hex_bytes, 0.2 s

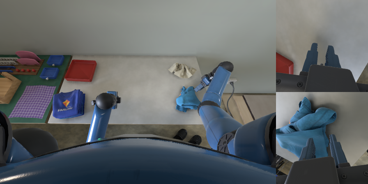R 449 739 415, -31 94 -12, 84 34 43, 33. L -141 661 296, 2 90 44, -4 44 -90, 20. Base. Camera 814, 0 88 47, 100 0 0

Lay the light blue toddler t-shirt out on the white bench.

8017EF7FA97C82E7FEA6F800800800800800800C88800800800
